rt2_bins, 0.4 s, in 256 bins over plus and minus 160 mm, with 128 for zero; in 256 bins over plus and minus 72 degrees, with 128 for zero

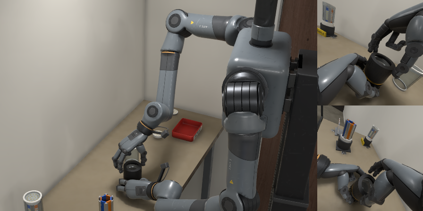R 453 -1 99, -2 3 -100, 78 62 1, 73, tips 16 1 123, 28 91 125, 6 91 124, -13 41 66. L 447 2 23, 38 -78 -51, -90 -44 0, 61, tips 16 -7 124, 27 -84 125, 6 -84 125, -14 -43 56. Camera 0 1388 1198, 22 -84 -50, -96 -26 3

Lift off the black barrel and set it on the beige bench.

0 127 126 126 126 129 51 67 128 128 128 128 128 128 128 128 128 128 128 128 128 128 128 128 128 128 133 128 128 128 128 128 128 128 128 128 128 128 128
